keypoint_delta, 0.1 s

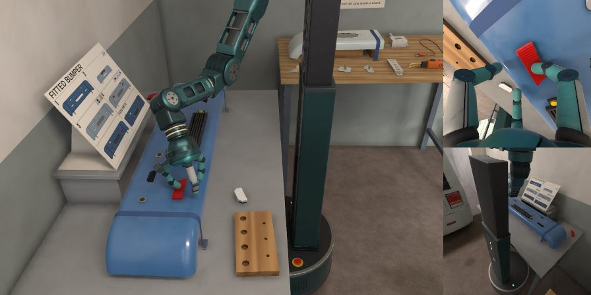R -129 704 859, 9 100 -1, -40 5 92, 60, tips 0 -39 153, 32 19 151, -34 19 152. Base. Camera 845, -3 56 83, 100 6 0

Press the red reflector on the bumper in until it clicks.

R501514501504500496500500504t500500500i502501501m499500500 B500500500
